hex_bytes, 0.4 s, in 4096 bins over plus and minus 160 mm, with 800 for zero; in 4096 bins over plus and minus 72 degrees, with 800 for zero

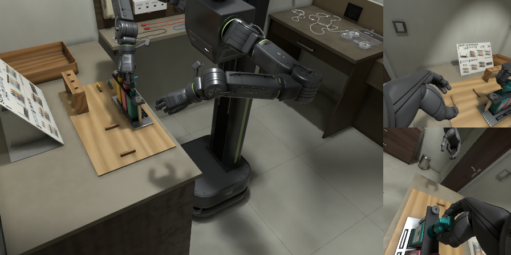R -206 704 1048, 1 100 0, 4 0 -100, 25, tips 12 19 104, 20 57 105, 5 56 105, -8 36 47, -18 35 43. L -56 638 836, -34 76 56, 85 0 52, 36, tips 12 -15 104, 20 -63 106, 5 -63 106, -9 -34 56, -18 -33 50. Base. Camera 1698, 3 66 75, 100 -4 0

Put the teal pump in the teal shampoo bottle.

8038068168028017F0DDB8008008008008008008008008008008008008008008008008008008008008008E1800800800800800800800800800800800800800800800800800800
